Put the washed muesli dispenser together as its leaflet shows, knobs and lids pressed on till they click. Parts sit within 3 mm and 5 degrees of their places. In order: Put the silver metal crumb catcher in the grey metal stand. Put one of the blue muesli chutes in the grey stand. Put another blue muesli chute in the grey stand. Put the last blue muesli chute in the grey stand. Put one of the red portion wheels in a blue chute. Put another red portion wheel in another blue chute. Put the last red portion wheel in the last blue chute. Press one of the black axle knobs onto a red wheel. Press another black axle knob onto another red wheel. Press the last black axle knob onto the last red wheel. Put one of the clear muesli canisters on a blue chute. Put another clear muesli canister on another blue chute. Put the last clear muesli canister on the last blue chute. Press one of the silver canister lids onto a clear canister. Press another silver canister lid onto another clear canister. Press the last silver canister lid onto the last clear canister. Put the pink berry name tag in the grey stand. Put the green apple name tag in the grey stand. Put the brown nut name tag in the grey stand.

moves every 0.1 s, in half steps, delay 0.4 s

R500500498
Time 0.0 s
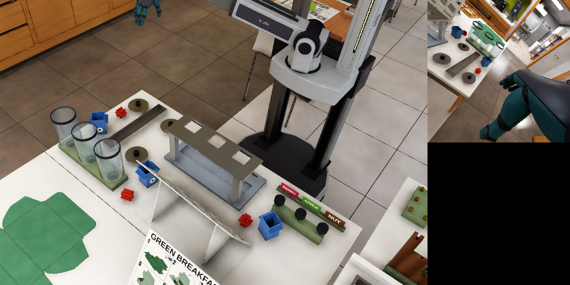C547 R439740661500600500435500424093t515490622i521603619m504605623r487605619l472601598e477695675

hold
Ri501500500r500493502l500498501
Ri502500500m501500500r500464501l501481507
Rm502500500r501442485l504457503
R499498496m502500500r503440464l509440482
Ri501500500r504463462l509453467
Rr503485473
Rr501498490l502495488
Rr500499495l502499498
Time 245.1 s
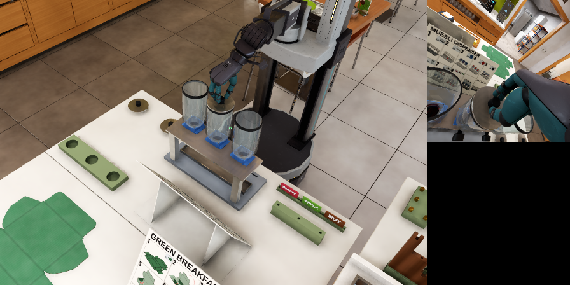C547 R518722508497600498415497448026t515526622i524567623m506567623r492529565l483531556e550681549

R496482501r500501503l500501502
Rr499501503l500501502
Rr499501504l501500504
hold
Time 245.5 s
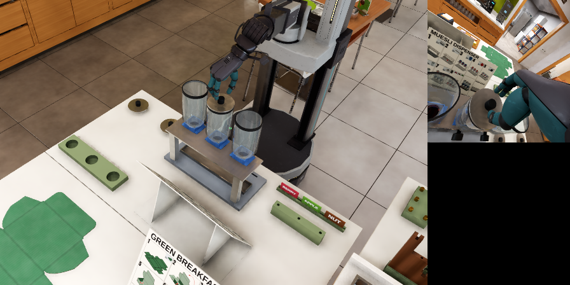C547 R518718509497600498415496448040t515520622i524575623m506575623r492530572l482532565e550677549

R494498503500502500500t500499500i500501500m500501500
R482492517l500500501
R465488534500504498500
R442490556502508498500
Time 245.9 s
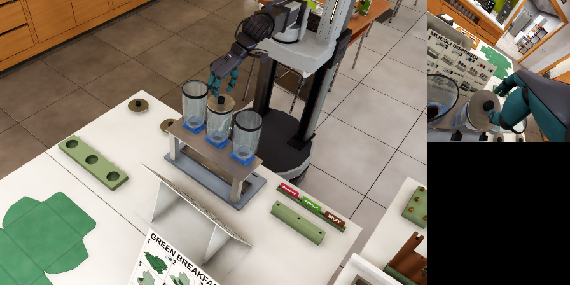C547 R518716509497600498415497448039t515521622i524574623m506575623r491531577l482532569e550675549

R423496573502508498500
R418506582502508498500
R416514582500508498500
R418524580500510500500
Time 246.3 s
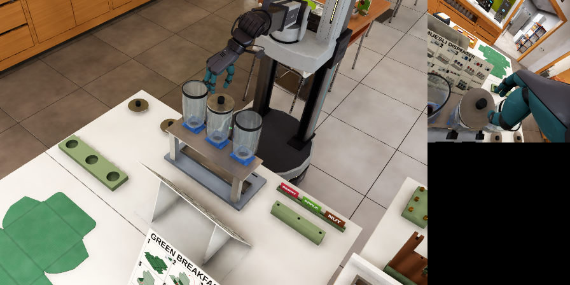C547 R514714513498600498413497450041t515520622i524575623m506576623r491532578l481532570e548674552

R418532580502510500500
R421542577502508500500
R425548575502506500500
R428554572502508500500
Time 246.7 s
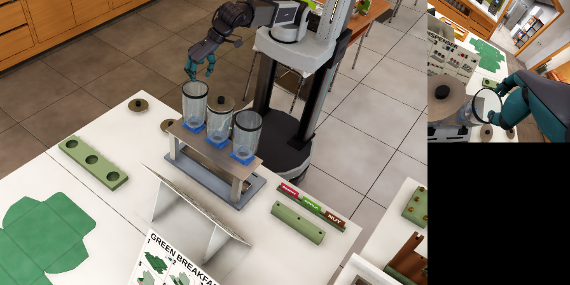C547 R497716530499600498411499455041t515520622i524575623m506576623r491532578l481532570e534675564

R432560570500508500500
R432566570500508500500
R436570567500506500500
R437572565502506500500
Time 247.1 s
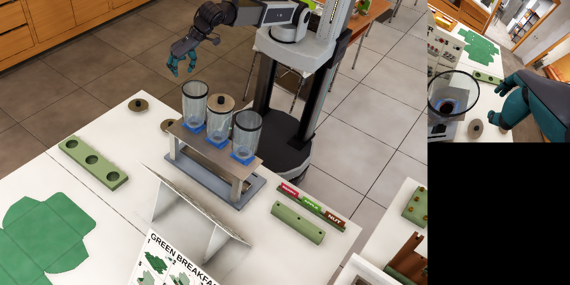C547 R483724544500600499408499460041t515520622i524575623m506576623r491532578l481532570e522682577

R437576563502508502500
R439576560500508502500
R441578560500506500500
R441578560500506500500
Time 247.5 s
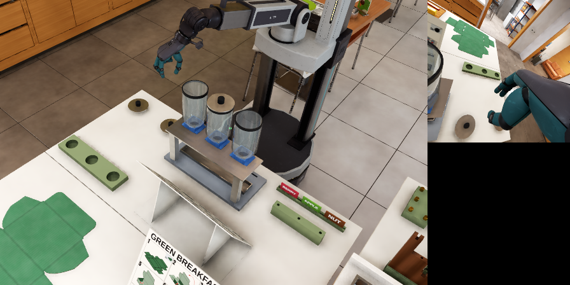C547 R467739561501600499406500465041t515520622i524575623m506576623r491532578l481532570e511693589

R443580560500506502500
R443580560500506502500
R442582558502508502500
R442584556502508500500
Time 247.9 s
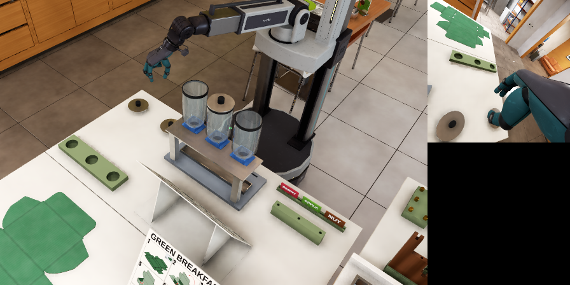C547 R456753572501600499405500469041t515520622i524575623m506576623r491532578l481532570e501707599

R446586553500506500500
R448586553500506500500
R447590551500506502500
R452594544500506502500
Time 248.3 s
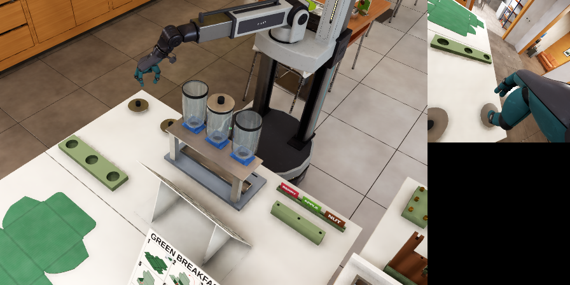C547 R443773586500600500403500474041t515520622i524575623m506576623r491532578l481532570e491721608

R461596537
R475582522500504500500
R487566510
R494538503
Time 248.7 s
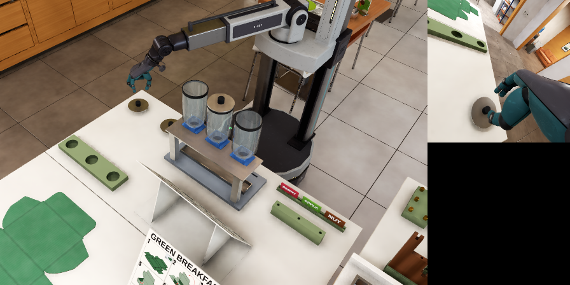C547 R431792597500600499402500478041t515520622i524575623m506576623r491532578l481532570e481737617

hold
hold
R500498500
hold
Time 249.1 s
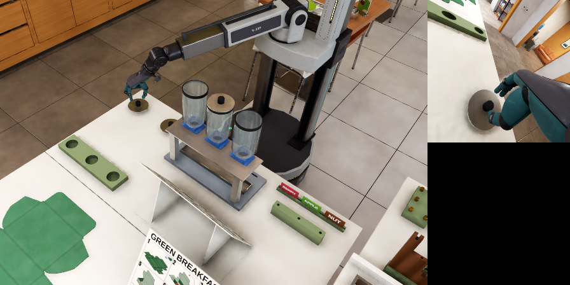C547 R427808602501600499402501480041t515520622i524575623m506576623r491532578l481532570e476752620

hold
hold
R502500498
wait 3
R498514498t500504500i500495500m500497500
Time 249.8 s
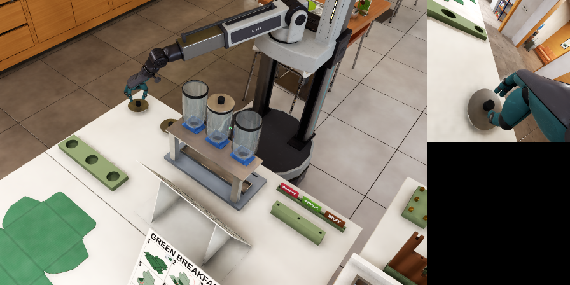C547 R427808602500600499402500480041t515520622i524575623m506576623r491532578l481532570e475753621

R499528496t500506500i500493500m500495500
R499536496i500493500m500495500
R500532498t500505500i500493500m500495500
R500520500t500504500i500493499m500495500
R500508500t500504500i500493499m500495500
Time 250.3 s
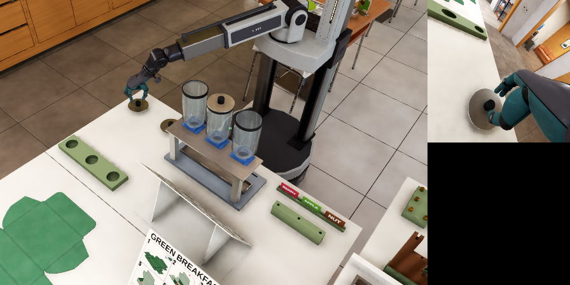C547 R427808602500600499402500480041t515520622i524575623m506576623r491532578l481532570e476754620

Rt500505500i500495499m500495500
Rt500500499m500495500
Ri500502500m500495500
Rm500495500
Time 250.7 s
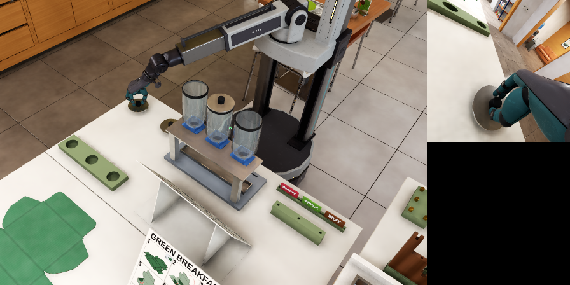C547 R427815601500600499402500480026t515526622i524566623m506569623r491532578l481532570e475759620

Rt501502500m500499500
Rt501509499i499498500m500498499r500499498l501500499
Rt501511497i499497499m500498498r501499496l502499496
Rt500507498i500498500
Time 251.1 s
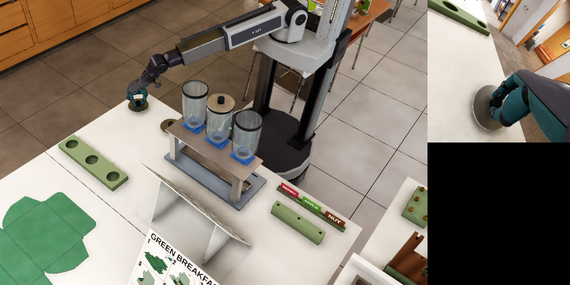C547 R427815601500600499402500480020t515527622i524562622m506563623r491532578l481532570e475759620

Rt500507498i500497500m499494498r500499496l502499496
Rt500508498i499495499m499493498r500499496l501499496
Rt500510498i499495499m499492498r500499496l501499496
Rt500510497r500499496l501500496
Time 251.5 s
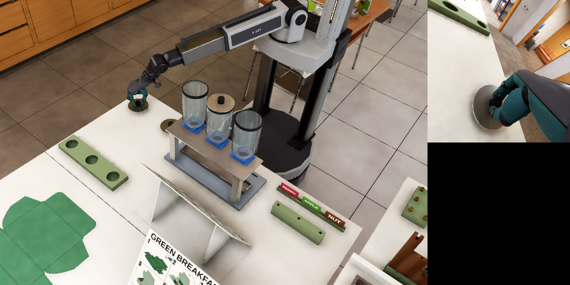C547 R427815601500600499402500480019t515529622i523563623m507562623r491531578l482532569e475759620

R500496498t500511497m500494498r500499496l501500497
R500478500m500494497r500499496l501500497
R500454498r500499496l500500498
R507426493500498500500
